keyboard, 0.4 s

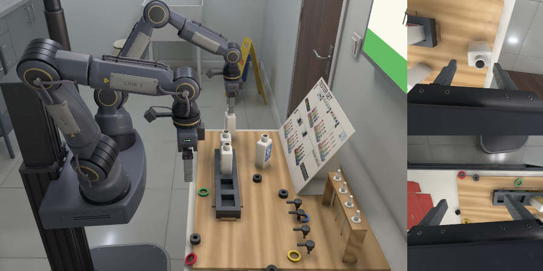R -44 596 809, 0 100 0, -9 0 100, 110. L 107 735 1389, 0 100 0, -4 0 100, 70. Base. Camera 907, 0 53 85, 100 0 0

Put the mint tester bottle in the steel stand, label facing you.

L> d1 f2 w9 q4
